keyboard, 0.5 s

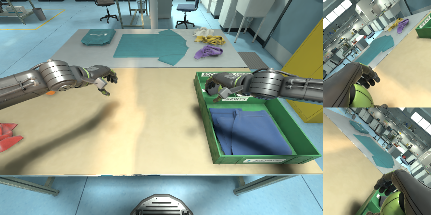R 211 400 412, -8 97 24, -31 -25 92, 50, tips 15 14 124, 21 79 125, 4 79 126, -12 80 122, -28 82 109. L -213 381 432, 7 97 25, -27 26 -93, 50, tips 15 -14 125, 21 -79 125, 4 -79 125, -13 -79 122, -28 -82 109. Base. Head 0 50. Camera 1440, 0 77 64, 100 0 0

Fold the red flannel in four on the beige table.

B -7 143 0.1
